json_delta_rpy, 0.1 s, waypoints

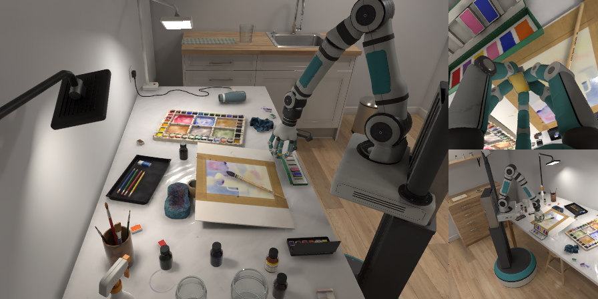R 422 -55 124, 8 12 -99, 79 59 14, 29, tips 0 -26 147, 14 -5 143, 10 13 144, -14 21 147, -22 -7 147. Base. Camera 96 1076 891, 39 -74 -55, -87 -48 3

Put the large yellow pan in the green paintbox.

{"arm": {"position": {"x": -15.3, "y": -33.3, "z": -0.4}, "rotation": {"roll": 0.0, "pitch": 0.0, "yaw": 2.7}, "grip": 0.09, "thumb": {"thumb_x": 0.0, "thumb_y": 10.9, "thumb_z": -4.9}, "index": {"index_x": -3.7, "index_y": 0.1, "index_z": -2.0}, "middle": {"middle_x": -1.3, "middle_y": -0.4, "middle_z": -0.5}, "ring": {"ring_x": 2.4, "ring_y": -16.0, "ring_z": -7.4}, "little": {"little_x": 12.0, "little_y": 4.1, "little_z": -6.0}}, "base": {"forward": 0.1, "left": 0.3, "turn_left": -0.1}}
